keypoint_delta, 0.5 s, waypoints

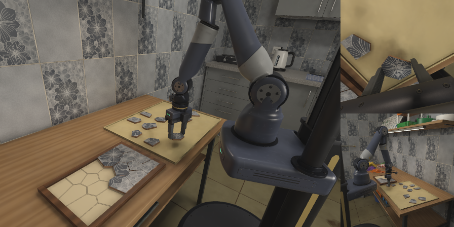R 64 419 722, 0 100 1, 77 -1 63, 62. Base. Camera 479, 3 41 91, 100 -8 0

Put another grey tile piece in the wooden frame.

R374491383487498540511500457
